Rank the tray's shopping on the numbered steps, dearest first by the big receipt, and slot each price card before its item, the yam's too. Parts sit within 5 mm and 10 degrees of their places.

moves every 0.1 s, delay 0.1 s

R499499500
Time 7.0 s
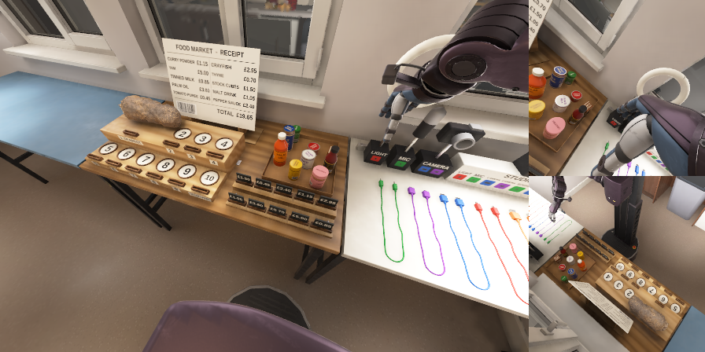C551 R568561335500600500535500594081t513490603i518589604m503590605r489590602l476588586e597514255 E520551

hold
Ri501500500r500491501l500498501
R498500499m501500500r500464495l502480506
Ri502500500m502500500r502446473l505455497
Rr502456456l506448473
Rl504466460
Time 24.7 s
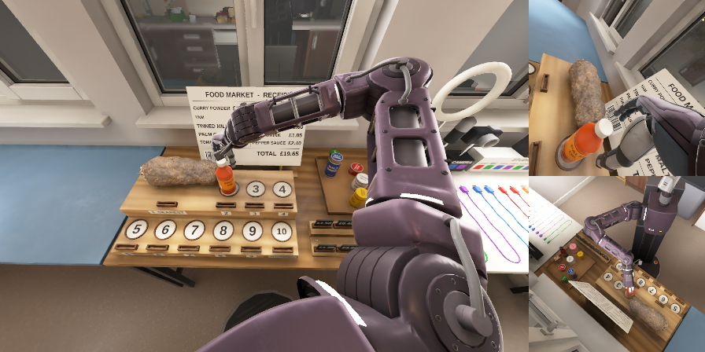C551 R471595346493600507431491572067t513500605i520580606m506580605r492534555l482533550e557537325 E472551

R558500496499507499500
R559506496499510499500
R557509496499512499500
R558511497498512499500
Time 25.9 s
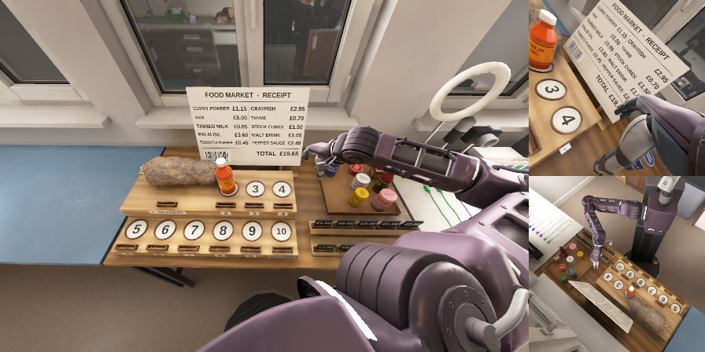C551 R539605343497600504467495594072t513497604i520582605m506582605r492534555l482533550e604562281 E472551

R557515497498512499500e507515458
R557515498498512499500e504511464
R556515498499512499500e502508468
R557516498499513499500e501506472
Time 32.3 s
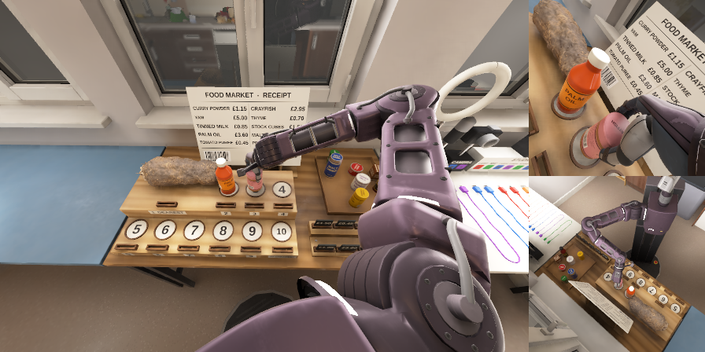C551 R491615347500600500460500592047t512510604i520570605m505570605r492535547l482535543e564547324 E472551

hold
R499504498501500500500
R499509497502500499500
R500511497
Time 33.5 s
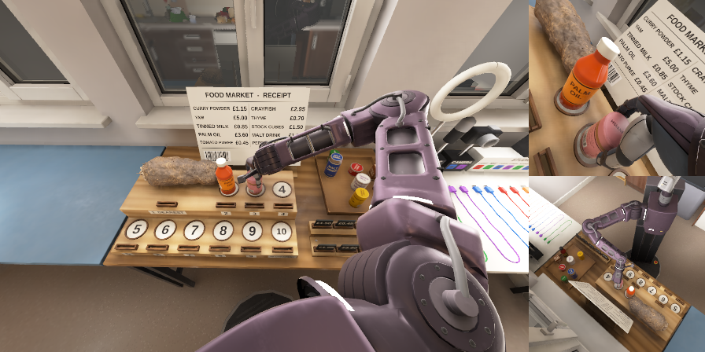C551 R491620346501600501460499592063t513503605i520578605m506577605r492536548l482534544e563549325 E472551

Ri500499500
Rr500500503
Rt500501500r500500502l501500501
Rr500500502l501500501
Rl501500501
Rl500500501
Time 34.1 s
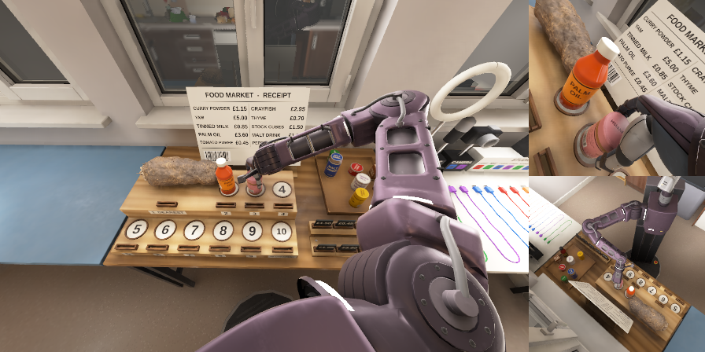C551 R491620346501600501460499592065t513501605i520578605m506578605r492534555l482533549e563549325 E472551

R500493499l500500501e501494499
R500482499e505489497
R507473500e513485493
R521470501
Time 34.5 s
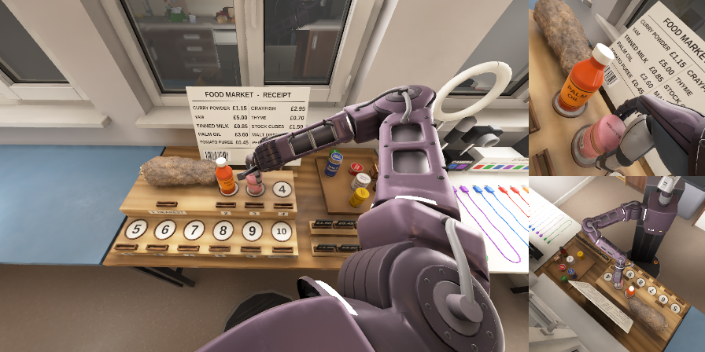C551 R491615346501600501460499592064t513501605i520578605m506578605r492534555l482533550e563546324 E472551

R536474503500501500500t500511500i500489500m500489500
R549482504500503500500t500505500i500497500m500497500
R555489505500506500500t500503500i500496500m500497500
R558494505500509500500t500503500i500495500m500495500
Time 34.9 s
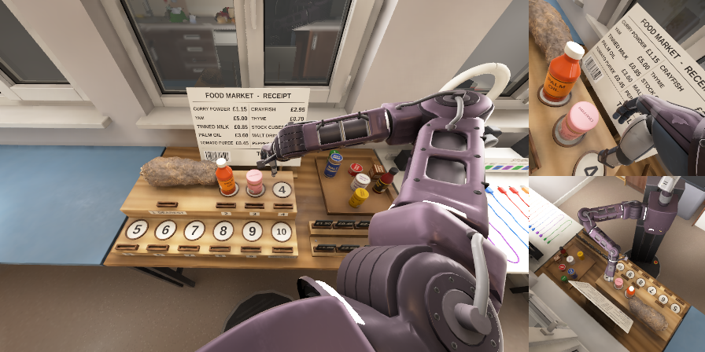C551 R506607348501600501462499593052t513507605i520572605m506572605r492534555l482533550e577545316 E472551

R557497505500511500500i500495500m500495500
R558500505499511500500i500495500m500495500
R558501506500511499500t500499500i500499500m500499500
R558503506500511499500t500509499i500495500m500495499r500500499l500500499
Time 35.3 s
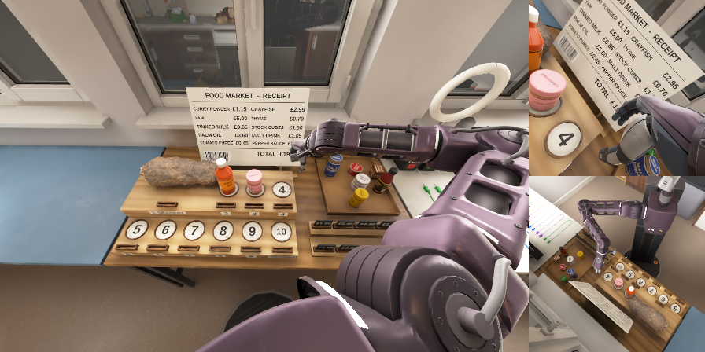C551 R530606350500600501476499597045t513510605i520567605m505568605r492534555l482533550e594552300 E472551

R557504506500511500500t500502500i500499500m500499500r500500501l500500501
R558504506500511500500t500509499i500496499m500495499r500500499l500500499e517517462
R558504506500511500500t500498500i500502500m500502500r500500501l500500501e513517465
R557504506500511499500e510516469
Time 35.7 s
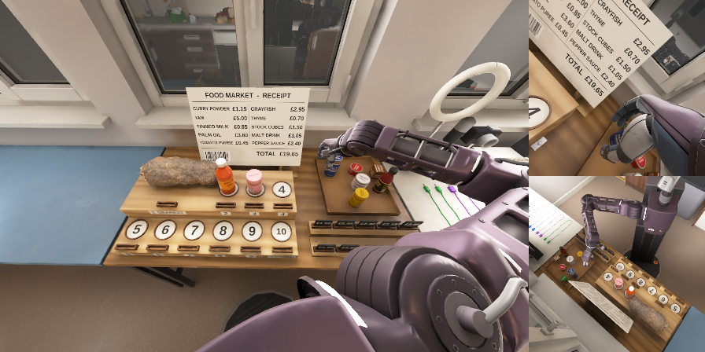C551 R553607353500600501490499600036t513515604i520564605m505564605r492534555l482533550e603558284 E472551

R557504506500511499500
R557504506500511499500
R557504506500511500500
R557505507500511500500e502506487
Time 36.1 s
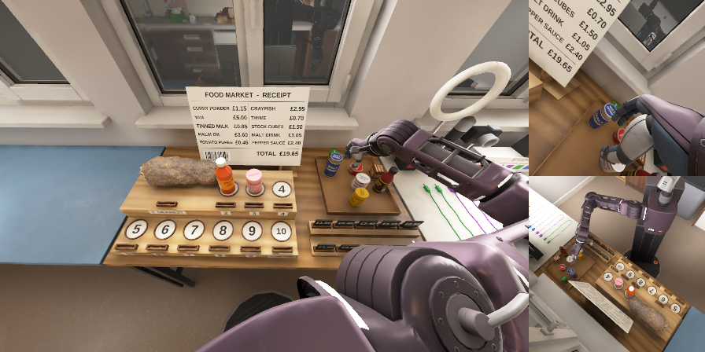C551 R576609355500600500505500600042t513512604i520567605m505567605r492534556l482533550e606563273 E472551

R557505506500511500500
R556505506500511500500
R556506506500510499500
R556507506500509499500e499502503
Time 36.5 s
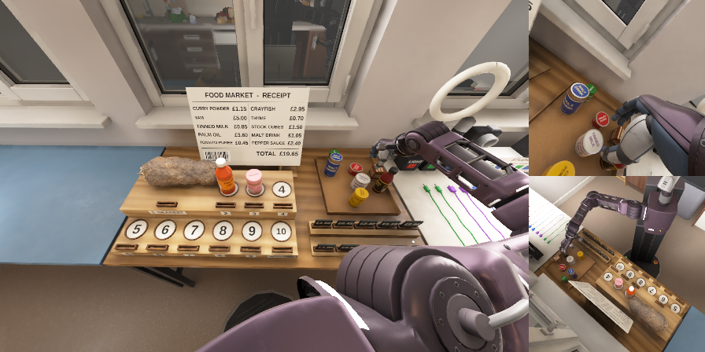C551 R599611358499600500520500598042t513512604i520567605m505567605r492534556l482533550e607564268 E472551

R552508506500507499500
R545509505
R533511504
R519512502
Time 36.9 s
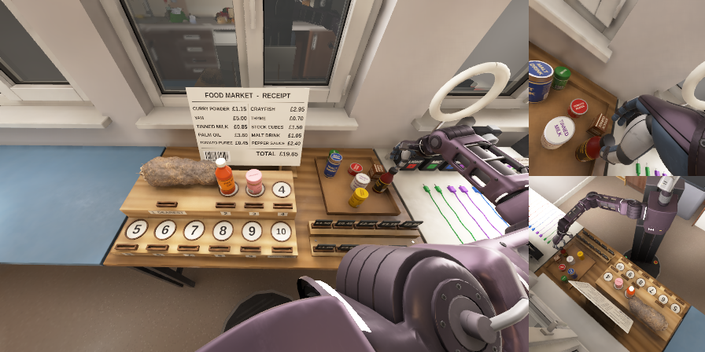C551 R619615360500600500527501596042t513512604i520567605m505567605r492534556l482533550e606565270 E472551

R508510501
hold
R499501500
hold
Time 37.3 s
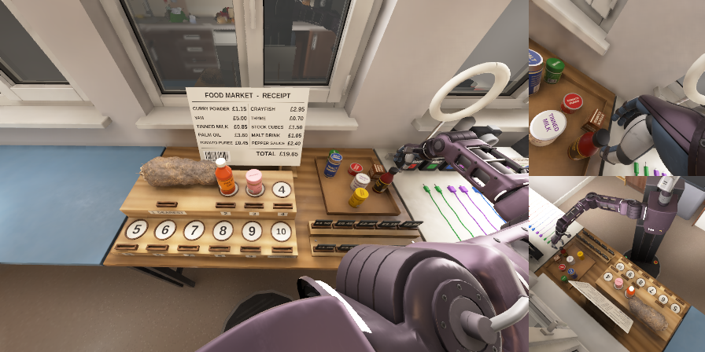C551 R623618360500600500527500596042t513512604i520567605m505567605r492534556l482533550e606564272 E472551

hold
hold
hold
R497499501
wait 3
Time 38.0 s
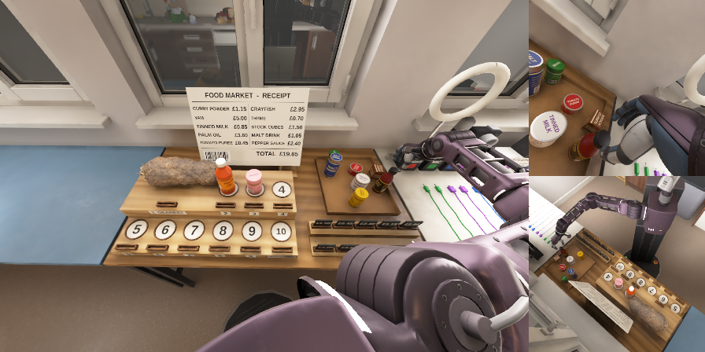C551 R622618361500600500527500596042t513512604i520567605m505567605r492534556l482533550e606564272 E472551

R498510499t500506500i500494500m500495500
R498520499t500512500i500488500m500489500
R498524499t500512500i500488500m500488500
R498519500t500511500i500494500m500489500
